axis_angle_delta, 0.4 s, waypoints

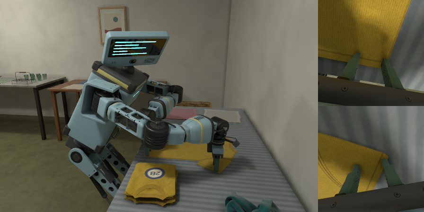R 612 -246 796, 0 0 -100, 0 -100 0, 45. L 261 -147 795, 1 0 -100, 0 -100 0, 45. Base. Camera 497 -1236 1388, -15 95 -29, 99 16 -1

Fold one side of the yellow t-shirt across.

right position: 0.0 0.0 -0.3
left position: 0.0 0.0 -0.3
